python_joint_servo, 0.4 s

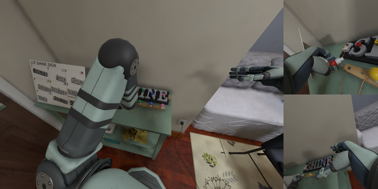R joints 146 61 68 109 35 -24 27, 487 -125 385, -1 95 -31, 96 -8 -26, 81, tips 13 -10 103, 18 89 104, 3 90 105, -11 90 102. L joints 138 -7 -3 134 49 19 90, 436 394 76, 34 28 -90, -23 -90 -37, 17, tips 13 -24 104, 20 -53 105, 5 -55 105, -8 -35 47. Torso joints 683. Base. Camera 126 34 557, 62 31 -72, 44 -90 0
right.servo_j([2.553, 1.071, 1.180, 1.907, 0.610, -0.421, 0.474])
right.gripper.move(0.081)
right.move_thumb(0.013, -0.010, 0.103)
right.move_index(0.018, 0.089, 0.104)
right.move_middle(0.003, 0.090, 0.105)
right.move_ring(-0.011, 0.090, 0.102)
left.servo_j([2.408, -0.130, -0.052, 2.338, 0.856, 0.339, 1.569])
left.gripper.move(0.017)
left.move_thumb(0.013, -0.024, 0.104)
left.move_index(0.020, -0.053, 0.105)
left.move_middle(0.005, -0.055, 0.105)
left.move_ring(-0.008, -0.035, 0.047)
torso.move(0.683)
base.move(0.000, 0.000, 0.000)

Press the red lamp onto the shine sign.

left.servo_j([2.412, -0.159, -0.066, 2.286, 0.834, 0.295, 1.222])
left.gripper.move(0.001)
left.move_thumb(0.014, -0.033, 0.102)
left.move_index(0.019, -0.048, 0.104)
left.move_middle(0.005, -0.050, 0.103)
left.move_ring(-0.008, -0.036, 0.047)
